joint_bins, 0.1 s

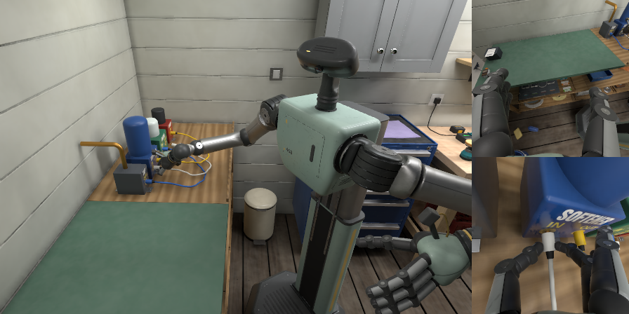R joints -12 47 9 107 -3 -78 124, 493 -628 58, 36 -68 -64, -48 -72 50, 15, tips 0 -19 144, 23 83 144, 0 13 144, -23 76 145. L joints 104 132 -65 129 -63 46 160, 320 443 399, 70 -51 -50, -64 -75 -14, 126, tips 0 76 145, 23 -74 147, 0 -74 147, -23 -74 147. Torso joints 792. Base. Camera 704 630 840, -40 -76 -51, -89 46 1

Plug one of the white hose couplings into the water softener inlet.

132 128 126 124 128 129 127 0 128 131 126 128 128 128 128 125 125 128 128 128 128 128 128 128 128 128 128 255 128 128 128 128 128 128 128 128 128 128 128 128 128 128 128 128
